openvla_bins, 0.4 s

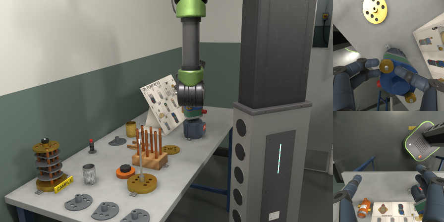R 486 -139 1684, 3 95 31, -34 30 -89, 120, tips 0 -69 145, 12 68 147, -12 68 146. L 115 -23 1570, 3 95 31, -46 -27 85, 27, tips 0 20 128, 12 -26 131, -12 -22 130. Base. Camera 646, -3 -95 -30

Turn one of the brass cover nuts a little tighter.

127 128 128 128 128 128 243 128 128 128 128 128 128 128 128 128 126 80 112 126 128 127 90 128 131 129 128 129 127 128 125 128 128 128 128
